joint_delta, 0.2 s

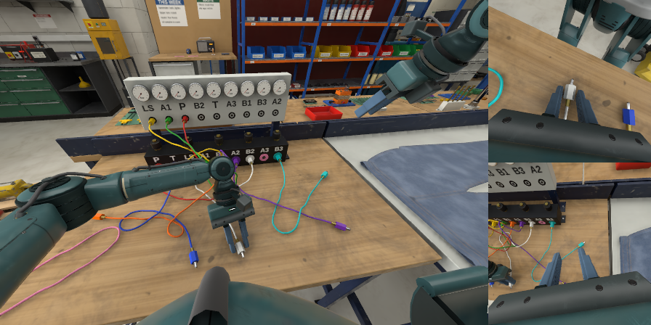R joints 116 78 -83 107 96 -88 17, 459 -372 301, 51 13 -85, 25 -97 1, 32. L joints 74 15 -90 92 110 -86 -91, 310 -28 16, -56 -14 -81, -23 97 0, 26. Torso joints 336. Base. Camera 114 -13 455, 77 -11 -63, -15 -99 0

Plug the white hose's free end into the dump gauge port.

R500500500499500500499500 L499499499499499500499474 B500500500
